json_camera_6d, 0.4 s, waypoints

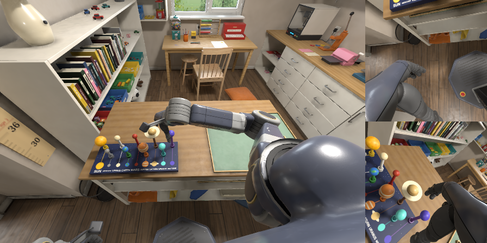R -85 43 608, -1 67 74, -51 -64 57, 90, tips 15 -6 124, 24 99 125, 6 99 125, -10 40 66, -21 39 59. L -261 422 417, 31 88 35, 50 16 -85, 96, tips 15 12 123, 21 -106 124, 4 -106 125, -13 -107 122, -28 -104 102. Base. Head -26 48. Camera 728, 0 -67 -74
{"right": {"position": [-0.085, 0.043, 0.608], "rotation": [-0.859, 0.372, -0.351, -0.511, -0.645, 0.568], "gripper": 0.090, "thumb": [0.015, -0.006, 0.124], "index": [0.024, 0.099, 0.125], "middle": [0.006, 0.099, 0.125], "ring": [-0.010, 0.040, 0.066], "little": [-0.021, 0.039, 0.059]}, "left": {"position": [-0.261, 0.422, 0.417], "rotation": [0.806, -0.442, 0.394, 0.502, 0.155, -0.851], "gripper": 0.096, "thumb": [0.015, 0.012, 0.123], "index": [0.021, -0.106, 0.124], "middle": [0.004, -0.106, 0.125], "ring": [-0.013, -0.107, 0.122], "little": [-0.028, -0.104, 0.102]}, "base": [0.000, 0.000, 0.000], "head": [-0.461, 0.837]}

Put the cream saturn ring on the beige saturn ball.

{"right": {"position": [-0.038, 0.050, 0.559], "rotation": [-0.859, 0.378, -0.344, -0.511, -0.641, 0.572], "gripper": 0.091, "thumb": [0.016, -0.006, 0.124], "index": [0.024, 0.100, 0.125], "middle": [0.006, 0.099, 0.125], "ring": [-0.010, 0.040, 0.066], "little": [-0.021, 0.039, 0.059]}, "left": {"position": [-0.261, 0.422, 0.417], "rotation": [0.806, -0.441, 0.395, 0.502, 0.155, -0.851], "gripper": 0.096, "thumb": [0.015, 0.012, 0.123], "index": [0.021, -0.106, 0.124], "middle": [0.004, -0.106, 0.125], "ring": [-0.013, -0.107, 0.122], "little": [-0.028, -0.104, 0.102]}, "base": [0.000, 0.000, 0.000], "head": [-0.460, 0.837]}
